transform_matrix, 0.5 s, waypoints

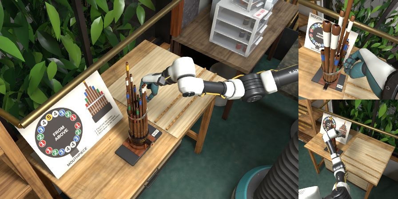R 610 -555 278, 31 5 -95, 29 -96 4, 0, tips 15 39 124, 24 54 125, 6 53 125, -10 41 57, -21 41 52. Base. Camera 1003 69 1136, -35 -54 -76, -84 55 0
matrix: 0.908 0.286 0.306 0.610 0.284 -0.957 0.049 -0.555 0.307 0.042 -0.951 0.278; gripper: 0.000; thumb: 0.015 0.039 0.124; index: 0.024 0.054 0.125; middle: 0.006 0.053 0.125; ring: -0.010 0.041 0.057; little: -0.021 0.041 0.052
base: 0.000 0.000 0.000

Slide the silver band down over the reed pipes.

matrix: 0.847 0.278 0.452 0.606 0.269 -0.959 0.085 -0.556 0.457 0.050 -0.888 0.276; thumb: 0.016 0.049 0.120; index: 0.022 0.048 0.123; middle: 0.006 0.048 0.123; ring: -0.010 0.043 0.056; little: -0.021 0.041 0.051
